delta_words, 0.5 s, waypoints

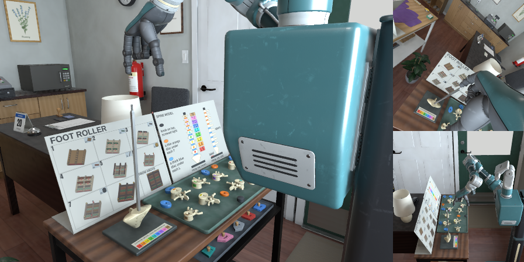R -116 33 624, 0 100 0, -76 0 65, 64, tips 15 -7 124, 15 100 125, 6 44 74, -10 40 66, -22 39 60. Base. Camera 522, 0 27 96, 100 1 0

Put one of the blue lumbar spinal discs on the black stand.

R right 33 down 80 away 95 tipnear 2 cw 10 tipleft 2 close 34t500525500i500475500m500500501r500500500l501500500
